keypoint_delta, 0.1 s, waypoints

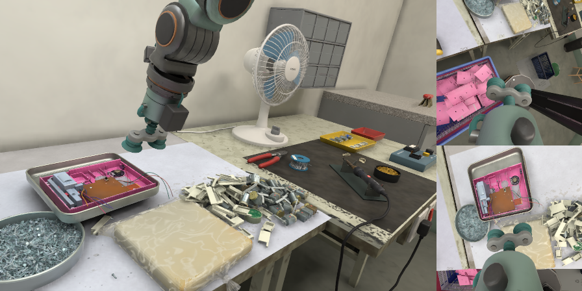R -98 184 463, -30 94 16, 67 8 74, 40. L -66 48 -33, 20 82 53, 96 -26 5, 40. Camera 338, 4 34 94, 99 -13 0

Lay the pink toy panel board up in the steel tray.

R502499498502502500502501500 L499501500
